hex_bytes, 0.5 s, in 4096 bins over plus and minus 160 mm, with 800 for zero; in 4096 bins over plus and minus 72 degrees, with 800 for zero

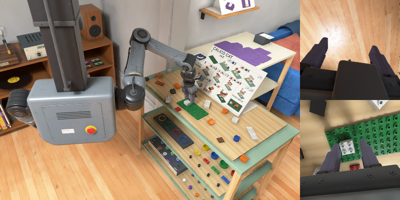R 271 911 1160, 16 98 10, 54 0 -84, 44. L -536 1152 1300, 0 100 0, 99 0 12, 94. Base. Camera 1755, 2 62 78, 100 -2 0

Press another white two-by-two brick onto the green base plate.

B36D3873079078AB01875800800800800800800000800800800
